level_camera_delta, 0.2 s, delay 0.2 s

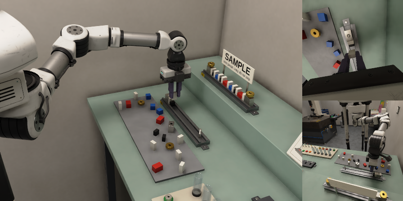R 101 669 1150, 1 100 0, 93 -2 37, 19. Base. Camera 751, 1 52 85, 100 -1 0

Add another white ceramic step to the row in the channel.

R501511500500499500492 B500500500
